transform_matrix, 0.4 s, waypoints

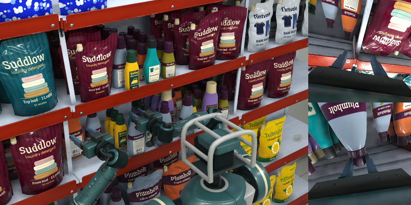R 483 52 1253, 100 5 0, -5 100 1, 32. L 392 340 1292, 99 14 -1, -14 99 0, 66. Base. Camera -830 854 2121, 73 -50 -47, -56 -83 0
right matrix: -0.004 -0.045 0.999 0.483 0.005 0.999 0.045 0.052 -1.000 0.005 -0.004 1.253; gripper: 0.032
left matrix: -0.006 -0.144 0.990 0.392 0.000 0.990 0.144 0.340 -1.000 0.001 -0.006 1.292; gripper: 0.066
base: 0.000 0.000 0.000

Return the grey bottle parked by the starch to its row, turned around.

right matrix: 0.008 -0.343 0.939 0.458 0.003 0.939 0.343 0.055 -1.000 0.000 0.009 1.277; gripper: 0.000
left matrix: -0.004 0.282 0.959 0.383 0.002 0.959 -0.282 0.285 -1.000 0.001 -0.004 1.281; gripper: 0.069
